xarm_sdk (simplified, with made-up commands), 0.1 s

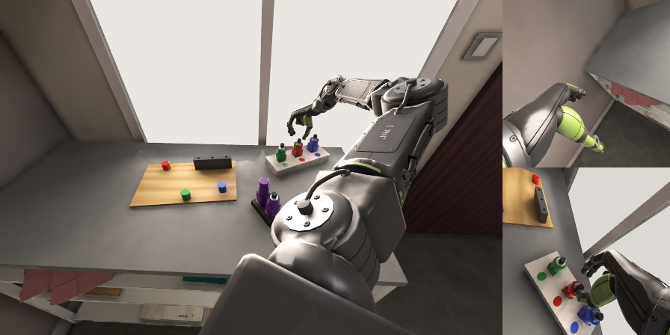R 211 -773 138, -2 1 -100, 98 -22 -2, 35, tips 15 22 124, 24 72 125, 6 72 125, -10 40 66, -21 39 59. L 580 110 232, 0 0 -100, -100 0 0, 96, tips 15 12 123, 21 -106 124, 4 -106 125, -13 -107 122, -28 -104 102. Base. Head -63 41. Camera 60 -79 570, 35 -67 -66, -89 -46 0
right.set_servo_cartesian([211.1, -772.8, 138.5, -178.9, -0.6, 77.2])
right.set_gripper_position(311)
right.move_thumb(14.9, 22.1, 124.5)
right.move_index(23.8, 72.0, 125.1)
right.move_middle(6.3, 72.3, 125.4)
right.move_ring(-10.3, 40.2, 66.0)
right.move_little(-21.5, 39.4, 59.3)
left.set_servo_cartesian([579.6, 110.3, 231.6, 179.9, 0.1, -90.0])
left.set_gripper_position(850)
left.move_thumb(15.0, 12.0, 123.1)
left.move_index(21.1, -105.6, 124.2)
left.move_middle(4.0, -106.2, 125.3)
left.move_ring(-12.6, -106.9, 121.5)
left.move_little(-28.2, -104.4, 102.2)
base.move(0.0, 0.0, 0.0)
head.move(-62.5, 41.2)

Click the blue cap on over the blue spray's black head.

right.set_servo_cartesian([229.0, -742.0, 133.7, -179.2, -0.3, 74.4])
right.set_gripper_position(391)
right.move_thumb(15.0, 17.2, 124.4)
right.move_index(23.3, 76.3, 125.1)
right.move_middle(6.3, 76.7, 125.3)
right.move_ring(-10.3, 40.2, 66.2)
right.move_little(-20.9, 39.4, 58.9)
left.set_servo_cartesian([579.7, 110.7, 231.5, 179.9, 0.1, -90.0])
head.move(-62.4, 41.2)
